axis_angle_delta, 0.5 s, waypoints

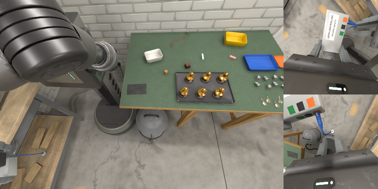R 481 -47 302, 19 20 -96, 50 -86 -8, 23. L 523 65 354, 13 -22 -97, -87 -50 0, 54. Base. Camera 446 491 737, -44 -11 -89, -9 99 -7

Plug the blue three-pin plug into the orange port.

right position: 0.0 0.0 0.0
left position: 0.0 0.1 0.1; rotation: -0.95 -0.32 0.05 0.2; gripper: 4.0
base: 0.0 0.0 6.0
